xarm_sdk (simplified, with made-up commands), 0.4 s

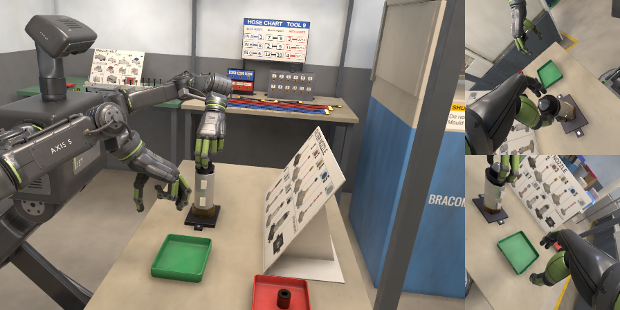R 376 -229 176, 0 0 -100, 92 39 0, 69, tips 15 5 124, 24 89 126, 6 88 125, -10 41 66, -21 39 60. L 430 39 185, 0 1 -100, 3 100 1, 50, tips 15 -13 125, 24 -78 125, 6 -78 125, -10 -41 61, -22 -39 55. Base. Camera 581 -942 572, -7 94 -35, 99 10 6
right.set_servo_cartesian([375.5, -229.4, 176.5, -179.8, 0.1, 112.8])
right.set_gripper_position(607)
right.move_thumb(15.0, 5.0, 124.3)
right.move_index(24.1, 88.7, 125.6)
right.move_middle(5.8, 88.5, 125.5)
right.move_ring(-9.8, 40.6, 65.9)
right.move_little(-21.4, 39.1, 59.7)
left.set_servo_cartesian([429.6, 38.6, 185.5, 179.7, 0.1, 178.3])
left.set_gripper_position(443)
left.move_thumb(15.3, -13.0, 124.6)
left.move_index(24.2, -77.7, 125.5)
left.move_middle(5.6, -78.3, 125.1)
left.move_ring(-10.3, -41.1, 61.4)
left.move_little(-21.8, -38.9, 55.2)
base.move(0.0, 0.0, 0.0)

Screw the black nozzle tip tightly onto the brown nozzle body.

right.set_servo_cartesian([376.0, -230.3, 176.2, -179.9, 0.1, 112.8])
right.set_gripper_position(605)
right.move_thumb(14.7, 4.8, 124.3)
right.move_index(24.2, 88.5, 125.6)
right.move_middle(5.8, 88.3, 125.5)
right.move_ring(-9.8, 40.2, 65.5)
right.move_little(-21.2, 38.7, 59.7)
left.set_servo_cartesian([429.7, 37.8, 184.4, 179.7, 0.0, 221.2])
left.set_gripper_position(421)
left.move_thumb(15.3, -14.8, 124.1)
left.move_index(24.2, -78.5, 125.5)
left.move_middle(6.1, -77.9, 125.1)
left.move_ring(-10.3, -41.7, 63.7)
left.move_little(-21.0, -39.0, 57.8)
